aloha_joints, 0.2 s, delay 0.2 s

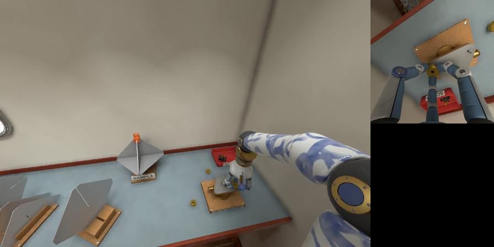R joints 44 15 51 115 -14 56 -39, 441 4 103, 1 0 -100, 62 79 0, 19, tips 0 -17 146, 15 9 147, -15 9 146. Torso joints 424. Base. Camera 28 166 669, 83 13 -54, 16 -99 0
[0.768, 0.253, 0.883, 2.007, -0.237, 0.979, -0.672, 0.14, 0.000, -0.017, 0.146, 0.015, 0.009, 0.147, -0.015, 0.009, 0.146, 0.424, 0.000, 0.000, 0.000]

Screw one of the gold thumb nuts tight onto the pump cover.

[0.650, 0.222, 0.740, 2.007, -0.186, 0.973, 0.159, 0.03, 0.000, -0.002, 0.138, -0.005, -0.003, 0.134, 0.005, -0.002, 0.135, 0.423, 0.000, 0.000, 0.000]
